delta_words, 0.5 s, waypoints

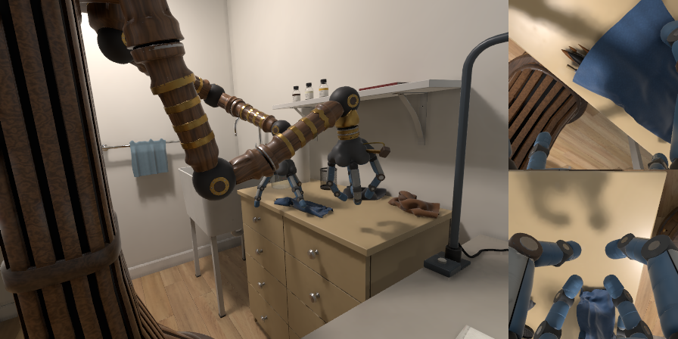R 296 239 758, 15 99 9, -96 12 27, 48, tips 0 -34 178, 34 0 179, 0 34 178, -34 0 179. L 83 320 1011, -8 100 -4, 86 9 50, 195, tips 0 110 179, 146 0 158, 0 -109 179, -144 0 159. Base. Camera 494, -1 18 98, 100 7 0

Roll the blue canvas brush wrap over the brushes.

R right 0 tipaway 0 open 1t500500500i500500500m500501501r500500500 L right 11 down 1 away 6 tipaway 0t500500500i500500500m500500500r498500499 B500500500
